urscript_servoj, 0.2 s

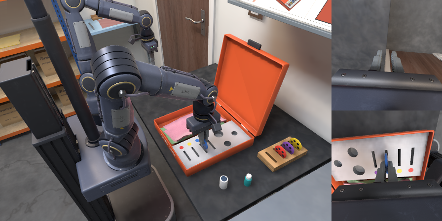R joints 43 7 37 121 -30 54 -79, 340 -292 76, 1 0 -100, -100 0 -1, 5. L joints -31 5 -31 111 -19 65 9, 371 260 142, 0 0 -100, 0 100 0, 22. Torso joints 422. Base. Camera 28 -776 725, 26 71 -65, 90 -43 -10
servoj([0.7502, 0.1135, 0.6403, 2.1204, -0.5185, 0.9489, -1.3727]) # right
rq_move(244) # right
servoj([-0.5395, 0.0949, -0.5370, 1.9396, -0.3342, 1.1379, 0.1511]) # left
rq_move(205) # left
set_torso([0.422])
set_base([0.000, 0.000, 0.0000])

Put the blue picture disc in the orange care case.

servoj([0.7488, 0.1225, 0.6337, 2.1403, -0.5383, 0.9103, -1.3467]) # right
rq_move(255) # right
